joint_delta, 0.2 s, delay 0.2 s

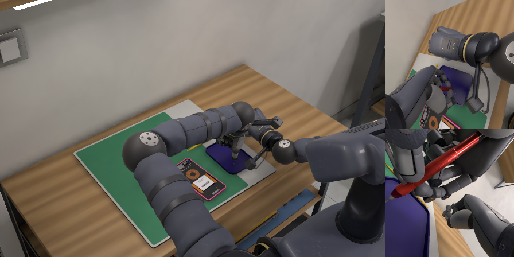R joints 68 39 -92 100 -23 -55 86, 685 -119 835, 77 -5 -64, 62 31 72, 0, tips 35 65 102, 21 42 64, 5 40 64, -10 38 59, -22 38 55. L joints 100 13 -104 90 75 -66 60, 553 -34 840, -15 12 -98, -92 35 19, 0, tips 18 -36 107, 19 -57 108, 6 -45 63, -10 -43 56, -22 -42 51. Torso joints 559. Base. Camera -283 470 1796, 69 -31 -66, -39 -92 2

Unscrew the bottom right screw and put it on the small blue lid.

Rt500500500i500500501m500500500r500500500l500500500 L499500504483506501482500t500492496i501506497m500500500r500501499l500500500
